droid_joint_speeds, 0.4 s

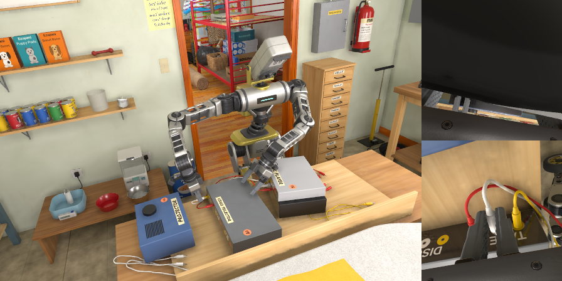R joints 90 78 -105 74 -73 77 84, 411 -505 76, 1 22 -98, -100 3 0, 11. L joints 68 -20 -74 46 -98 55 -35, 454 -283 99, 0 -67 -74, 100 -1 0, 88. Torso joints 399. Base. Camera 1411 -695 897, -85 23 -47, 31 94 -10

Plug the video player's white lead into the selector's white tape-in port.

[-0.09, -0.04, -0.01, -0.04, 0.06, -0.09, -0.04, 1.00, 0.00, 0.00, 0.00, 0.00, 0.00, 0.00, 0.00, 0.20, 0.000, 0.000, 0.000, 0.000]
